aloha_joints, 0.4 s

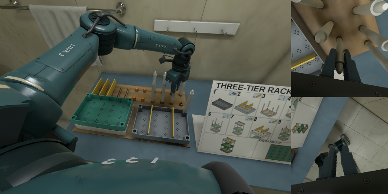R joints 131 72 -121 131 -76 88 -99, 330 -280 253, 1 1 -100, -43 -90 -1, 14. L joints 95 20 -114 67 -77 72 -65, 568 131 120, 0 0 -100, 94 -33 0, 16. Torso joints 404. Base. Head 29 47. Camera 99 38 552, 60 33 -73, 48 -88 0
[1.657, 0.343, -1.982, 1.163, -1.336, 1.257, -1.139, 0.14, 2.281, 1.249, -2.114, 2.284, -1.326, 1.531, -1.720, 0.13, 0.404, 0.000, 0.000, 0.000, 0.500, 0.819]

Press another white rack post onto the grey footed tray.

[1.694, 0.355, -1.968, 1.190, -1.324, 1.290, -1.128, 0.00, 2.281, 1.249, -2.114, 2.284, -1.326, 1.531, -1.720, 0.13, 0.404, 0.000, 0.000, 0.000, 0.498, 0.819]
